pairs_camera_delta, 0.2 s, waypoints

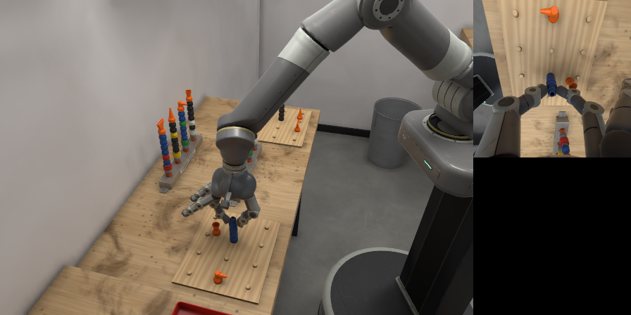R -10 166 1038, -3 80 61, -96 -19 21, 16, tips 0 -21 176, 30 124 157, 0 18 178, -30 125 157. Base. Camera 840, -2 -80 -60

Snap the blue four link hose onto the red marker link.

rotation rx=+0.0 ry=+0.8 rz=+0.2 grip=-16 thumb thumb_x=+0 thumb_y=+1 thumb_z=-1 index index_x=+0 index_y=+1 index_z=+0 middle middle_x=+0 middle_y=-2 middle_z=+0 ring ring_x=+0 ring_y=+0 ring_z=+0 | base forward=+0 left=+0 turn_left=+0.0
